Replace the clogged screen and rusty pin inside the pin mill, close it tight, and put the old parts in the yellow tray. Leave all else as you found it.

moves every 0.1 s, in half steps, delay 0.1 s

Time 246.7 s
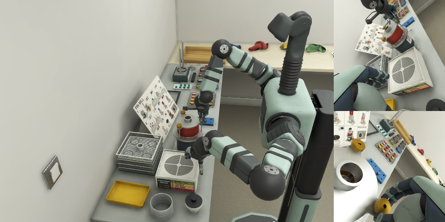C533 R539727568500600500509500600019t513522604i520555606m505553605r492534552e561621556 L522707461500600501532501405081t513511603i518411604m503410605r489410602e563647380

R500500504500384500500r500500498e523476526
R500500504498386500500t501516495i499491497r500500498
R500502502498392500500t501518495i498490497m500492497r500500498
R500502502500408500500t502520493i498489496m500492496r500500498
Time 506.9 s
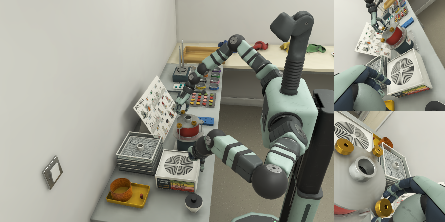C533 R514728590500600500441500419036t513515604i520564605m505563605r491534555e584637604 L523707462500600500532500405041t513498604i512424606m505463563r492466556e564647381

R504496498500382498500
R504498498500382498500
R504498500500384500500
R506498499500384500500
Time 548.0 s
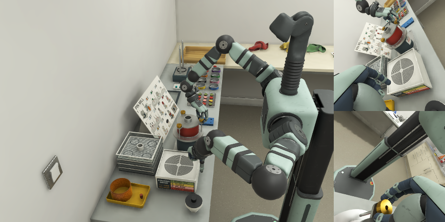C533 R539727568500600500565500424022t512522604i520553606m505558605r491534555e571627585 L523708462500600501532501405041t513498604i512424606m505463563r492466556e564647381

R504500500500598500500t502518495i498492497m500492497
R506500499498614500500t502515496i499494498m500494498r500500497
R506500497500616500500
R504500496500616500500i499492498m500493498r500500498
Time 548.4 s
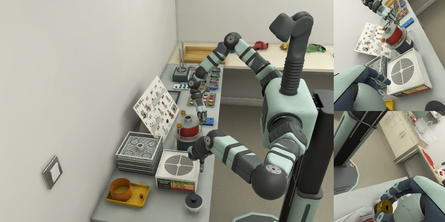C533 R540727568500600500494500400019t512524604i520553605m505558605r491534553e590630605 L524707462500600501532501405041t513498604i512424606m505463563r492466556e564647380

R503500494500616500500t503515495i498492497m500492497r500500498
R501502494500616500500t503517495i498491497m500491497r500500498e572524539
R501502494502616500500t503516495i498493497m499492497r500500498
R502500496502612498500t504518494i499492497m499492497r500501498
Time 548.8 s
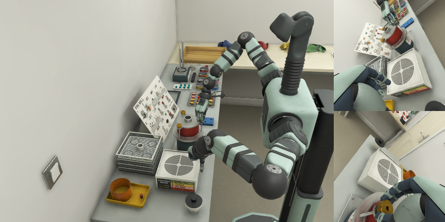C533 R540727567500600500429500430018t511524604i520552605m505557604r491534550e605635613 L524707462500600501532501405041t513498604i512424606m505463563r492466556e564647381

R502502498502608498500t504519494m500491497r500501498
R500502498502592500500r500501498
R500500498502576502500r500501498e422456441
R502500500502568500500
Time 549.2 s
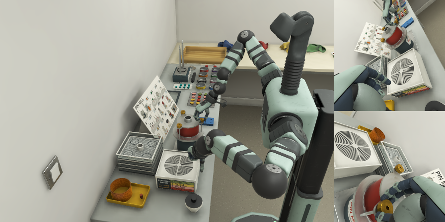C533 R539727567500600500400500500018t512524604i521553605m506557605r491535548e595628606 L523708462500600501532500405041t513498604i512424606m505463563r492466556e564647381

R502500500502568500500
R500500502502568500500t503516495i498492498m499491497
R500500502502568500500t502514496
R500498502500570500500t502512497i498493499m499493498
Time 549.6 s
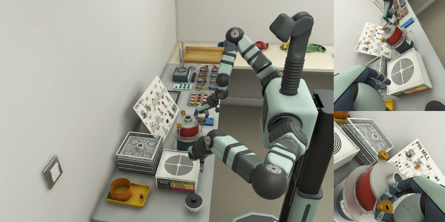C533 R539727567500600500409500541018t513525604i521553605m505557605r491536547e575618581 L523708462500600501532501405041t513498604i512424606m505463563r492466556e564647381

R500498502500584500500i498493498m500493498e440498383
R500498504500598502500
R500498504500610502500
R500498504500616502500
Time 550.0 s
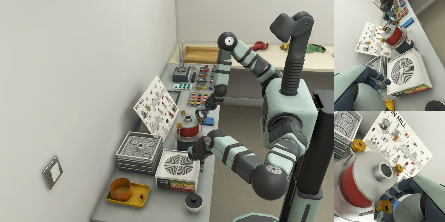C533 R538727567501600500449500586019t513524604i520553605m505557605r491536547e565618560 L523708462500600501532501405041t513498604i512424606m505463563r492466556e564647381

R502498504500618502500t501514496i499493498
R502498504500616502500t501515495i499492497m500492497e472540499
R502498504500598500500t501516495
R504498502500570500500t502513496i499493498m500493497
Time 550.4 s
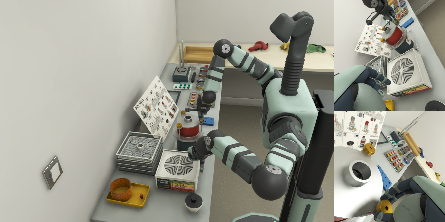C533 R538727567500600500530500596018t512524604i520553605m505557605r491536547e560625558 L523707462500600501532501405041t513498604i512424606m505463563r492466556e564647381

R504498502500540500500m500492497
Rt502512496i499494498m500493497
R504498500
hold
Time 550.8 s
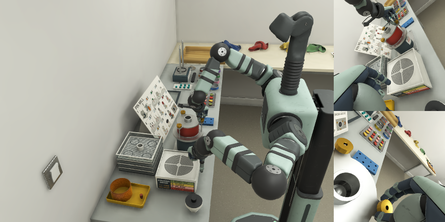C533 R538727568500600500552500585019t513524604i520553605m505558605r491536547e559627559 L523708462500600501532501405041t513498604i512424606m505463563r492466556e564647380

Rt501511497
Rt501505499i499497499m500497499
Rt500499500i500501500m500500501
R502498500500496500500m500501500
Rt500499500
R504498502500488500500t500499500i500501500m500501499
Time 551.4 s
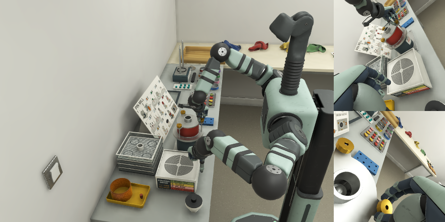C533 R538727568500600500551499586022t513523604i521555605m505560605r491536547e559627559 L523707462500600501532501405041t513498604i512424606m505463563r492466556e564647380

R504498502500478500500t500498500i500501500m500502500
R502498500500448500500t500494500i500506500m500505500r500499501
R502500500500412500500t500494500i499507500r500499504
R504500500498390500500t500495500m500502500r500499504
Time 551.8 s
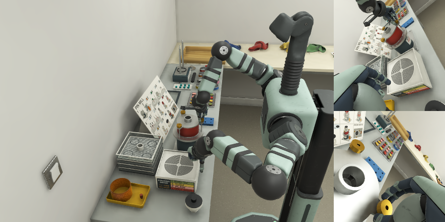C533 R538727567500600500505500600033t513517604i520562606m505564605r491535549e561623557 L523708461500600501532501405041t513498604i512424606m505463563r492466556e564647380

R506500499498384500500r500499505
R506500499500382500500m500499500r500499504e526476542
R504500500500382500500r500499504
R502500500498398500500
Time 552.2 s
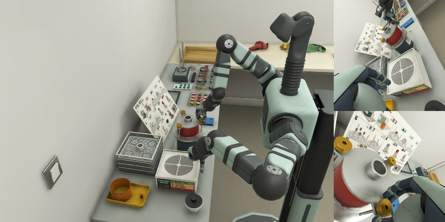C533 R539727566501600500429501571035t513516604i520563606m505563605r491534555e567617565 L523708461500600501532501405041t513498604i512424606m505463563r492466556e564647381

R504500502498418500500
R504500502500428500500
R504500500500432500500
R504500500500432500500
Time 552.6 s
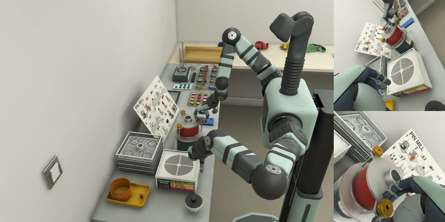C533 R539727566501600500404501527035t513516604i520563606m505563605r491533555e580619589 L523708462500600501532501405041t513498604i512424606m505463563r492466556e564647381

R506500499498432500500
R504500502498432502500e596560597
R504500502500424500500
R504500502500410500500e569550551
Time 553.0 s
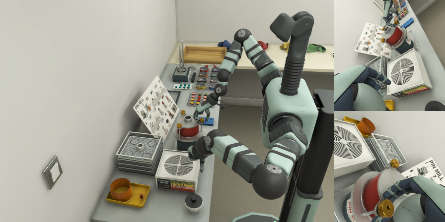C533 R540727567501600500403501476035t513516604i520563606m505563605r491533555e599630609 L524707462500600501532501405041t513498604i512424606m505463563r492466556e564647381

R504498500500398500500
R504498502500390502500
R502498504500384502500
R502498504498382500500
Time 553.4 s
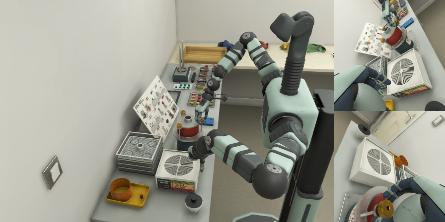C533 R540727568500600500440500420035t513516604i520563606m505563605r491533555e602633612 L524707462500600501532501405041t513498604i512424606m505463563r492466556e564647381

R502498502500382500500
R502498502500382500500
R502496502500382500500
R502496502500384498500
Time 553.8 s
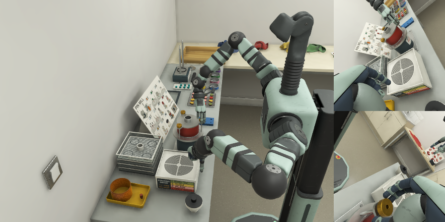C533 R539727569499600500521501402035t513516604i520563606m505563605r491533555e582629599 L523708462500600500532500405041t513498604i512424606m505463563r492466556e564647381

R502498500500394498500
R502498498498420500500
R502498500498448500500
R504498502500476500500
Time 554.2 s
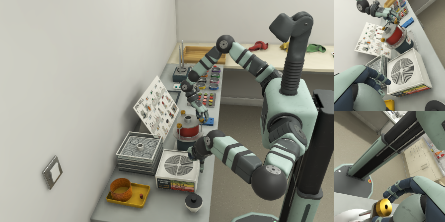C533 R539727568500600500573500432035t513516604i520563606m505563605r491533555e568626581 L523708461500600501532501405041t513498604i512424606m505463563r492466556e564647380

hold
hold
hold
hold
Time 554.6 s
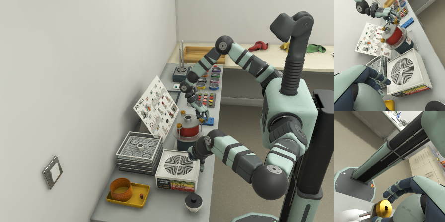C533 R539727568500600500575500434035t513516604i520563606m505563605r491533555e568626580 L523707462500600501532501405041t513498604i512424606m505463563r492466556e564647380

Ri500498500m500499500
Rt500504500i500495500m500496500
R504500502500502500500i500494500m500495500
Rt500504500i500494500m500495500
Rt500504500i500494500m500495500
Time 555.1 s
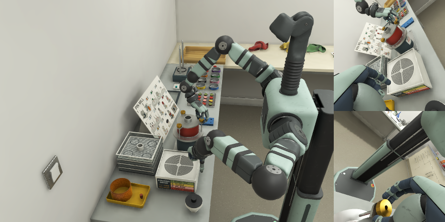C533 R539727568500600500574500433027t513519604i520558606m505559605r491533555e568626580 L523708462500600501532501405041t513498604i512424606m505463563r492466556e564647380

R502498500500502500500i500494500m500501500
R500498500500504500500t500504500m500501500
R500500502500506500500i500497499m500497499
R502500502500514502500t501510497i499494497m500493498r500501498
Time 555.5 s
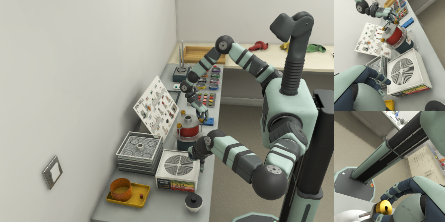C533 R539727568501600500573500432023t513521605i520555606m505559605r491533555e568626581 L523707462500600501532501405041t513498604i512424606m505463563r492466556e564647381

R504500500500528502500r500500497e522508540
R504500500500562500500t501511497i498493498m500493498
R504500500500596500500t501512497r500500498
R506500499500614500500t501513497i499493498r500500498
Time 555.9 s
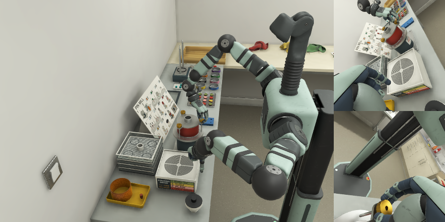C533 R540727568500600500538500407021t513522604i520554605m506557605r491534552e578628595 L523708462500600501532501405041t513498604i512424606m505463563r492466556e564647381

R506500497500616500500t501514497i499492498m499493498r500500498
R504500496500616500500t502515495i499491497m499491497r500500498
R500502496500616500500t502515495m499490496r500501498
R500502496500618500500t502515495m500489496r500501498e574526541
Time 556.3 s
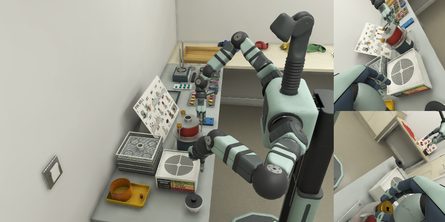C533 R540727568500600500466500406017t513525604i520551605m505557605r491534550e599633610 L524707462500600501532501405041t513498604i512424606m505463563r492466556e564647381

R500502496502618500500t501517495i498492498m500488496r500501498
R500502498502612500500r500501498
R500502500502608500500
R498502502502594500500e442466462
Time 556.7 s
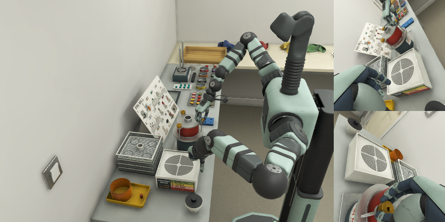C533 R540727567500600500408500461016t512525604i520550605m505558605r491535548e603633612 L524707462500600501532501405041t513498604i512424606m505463563r492466556e564647381

R500502502502580500500t503517494i498492497m500486495r500501499
R500500504502570500500
R501500506502568500500
R503500506502566500500
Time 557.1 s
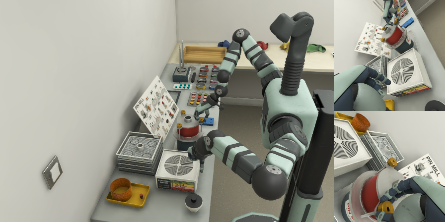C533 R539727566500600500401500517016t513525604i520551605m506557605r491536546e585622596 L523708462500600501532501405041t513498604i512424606m505463563r492466556e564647381

R503500506502566500500
R505500506502568498500e424484379
R505500506502578498500
R505500506502594500500
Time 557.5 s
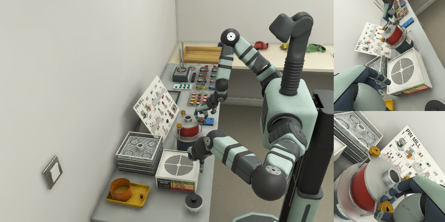C533 R538727566500600499420500560016t514525604i520551605m506557605r491536546e569617571 L523708461500600501532501405041t513498604i512424606m505463563r492466556e564647381

R505498506502608500500t499517494i499491497
R505498506502616500500
R504498504500618498500
R506498503500618498500e473538495
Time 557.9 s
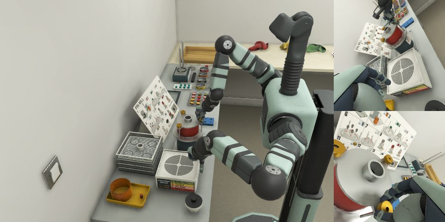C533 R538728567499600500495500600016t514525604i521550605m506557605r491536546e563621558 L523708461500600501532501405041t513498604i512424606m505463563r492466556e564647381

R506498501500604498500
R506498499500578500500
R508498497500546500500
R508498497498520500500
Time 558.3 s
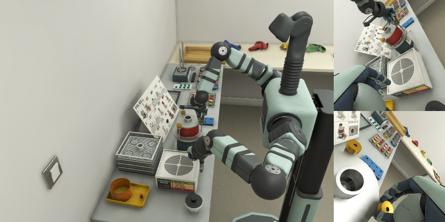C533 R538728568499600501550500587016t513525604i521550605m506557605r491536546e559627559 L523708462500600501532501405041t513498604i512424606m505463563r492466556e565647380

R506498495498506498500
hold
R506498495
R504498500500500500500
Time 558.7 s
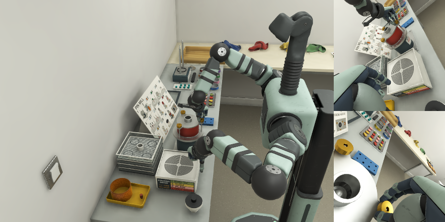C533 R538728568500600501553500585016t513525604i521550605m506557605r491536546e559627559 L523708462500600501532501405041t513498604i512424606m505463563r492466556e565647380

hold
Ri498494498
hold
R504498502500500500500
hold
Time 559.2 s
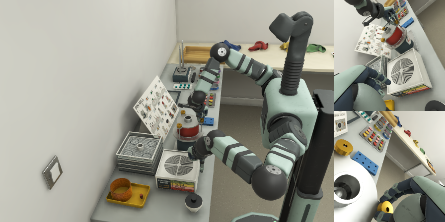C533 R538728568499600501553499585016t513524604i520550605m506557605r491536546e559627559 L523708462500600501532501405041t513498604i512424606m505463563r492466556e565647380

hold
hold
R506498497498498498500t500513496i499496499m499491497
R505498493498496498500t500504499i500499499m500497499
R505498493498494498500t500499500i500500499m500501500
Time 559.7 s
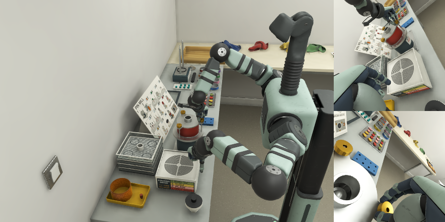C533 R538728568499600501553499585017t513524604i520550605m506557606r491536546e559627559 L523708462500600501532501405041t513498604i512424606m505463563r492466556e564647380

R506498495498492498500i499500500
R506498495498484498500t499499500i499500500
R506498495498470498500t499499500i499500500m500501500
R506500495498436498500t499497500i500502500m500503500
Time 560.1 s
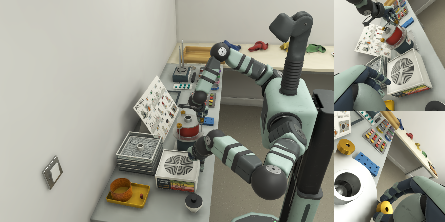C533 R538727568500600501545500589021t514522604i520553605m506559606r491536546e560626559 L523708462500600501532501405041t513498604i512424606m505463563r492466556e564647380

R506500495500402500500t499493499i500509499m500507499r500499503
R506500495500384500500t499492500i499512499m500506499r500499504
R504500498500382498500t499496500i499509500m499502500r500499504e524472522
R502502500498382498500i500503500m499499500r500499505
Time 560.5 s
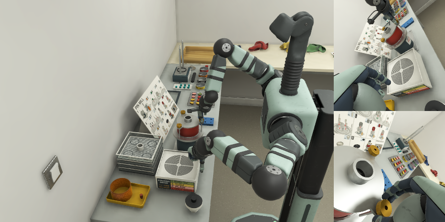C533 R539727567500600500478500598036t513515604i520563605m506565605r491535549e564619559 L524707461500600501532501405041t513498604i512424606m505463563r492466556e564647381

R502502502498386500500t500501500r500499504
R504500502498402500500r500499504
R504500500500420500500
R504500500500430502500e567522626
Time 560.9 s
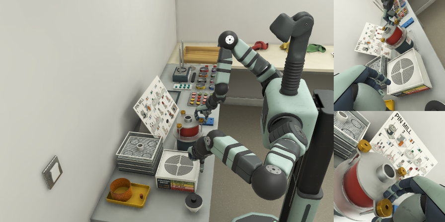C533 R539728567501600500414501551036t512515604i520564605m505564605r491534555e573617578 L523708462500600501532501405041t513498604i512424606m505463563r492466556e564647381

R504500500500432500500
R504498500498434500500
R504500502498434500500
R504500502500432500500
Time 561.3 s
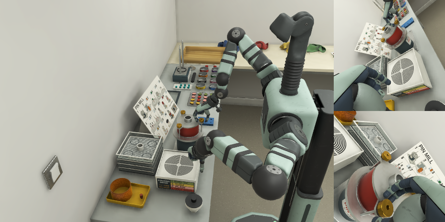C533 R539727567500600499401500513036t512515604i520564605m505564605r491534555e592626603 L523708462500600501532501405041t513498604i512424606m505463563r492466556e564647381

R504500500500420500500
R504498500500406500500e563548546
R502498502500394502500
R502498504500386502500
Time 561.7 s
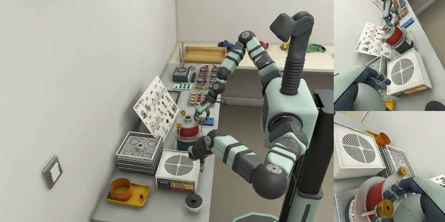C533 R540727567500600500416500446036t512515604i520564605m505564605r491534555e605635613 L524707462500600501532501405041t513498604i512424606m505463563r492466556e564647381

R504500504500382500500
R502498502500382500500
R502498500498382500500
R502498500498382500500
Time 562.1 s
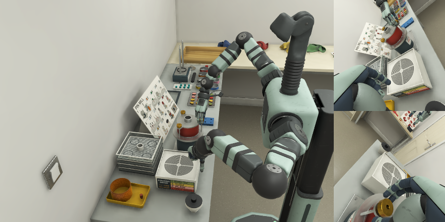C533 R539727568500600501475501403036t512515604i520564605m505564605r491534555e591631606 L523708462500600500532500405041t513498604i512424606m505463563r492466556e564647381

R502498502500384500500
R502496502500384500500
R502496500500400498500
R502496498500428498500
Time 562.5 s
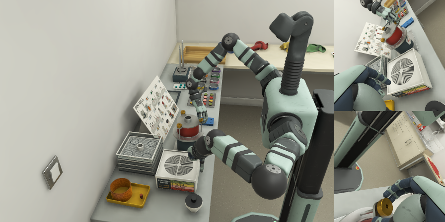C533 R539728569500600500555500417036t512515604i520564605m505564605r491534555e571627586 L523708462500600500532500405041t513498604i512424606m505463563r492466556e564647381

R502498500500458500500
hold
R504500504
hold
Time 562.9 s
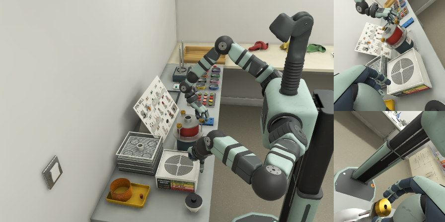C533 R539727568500600500575500434036t512515604i520564605m505564605r491534555e567626580 L523707462500600501532501405041t513498604i512424606m505463563r492466556e564647380

hold
hold
Rt500501500i500499500m500498500
Rt500504500i500496500m500495500
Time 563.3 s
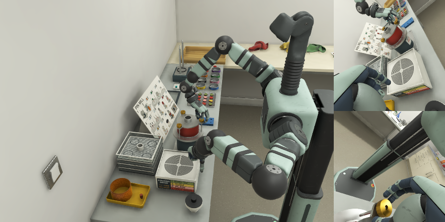C533 R539727568500600500575500434035t512515604i520564605m505564605r491534555e567626580 L523708462500600501532501405041t513498604i512424606m505463563r492466556e564647381

hold
R504500502500502500500t500504500i500496500m500495500
Rt500503500i500496500m500495500
R502498502500502500500t500503500m500495500
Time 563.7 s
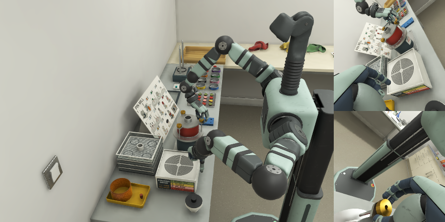C533 R539728568500600500574500433026t513519604i520559605m505558605r491534555e568626580 L523708462500600501532501405041t513498604i512424606m505463563r492466556e564647380

R502498502500502500500t500503500i500496500m500501500
R502498502500506500500t500503500
R502500502500514500500t500504500i500496500
R502500500500530500500t500499500i500501500m500499499
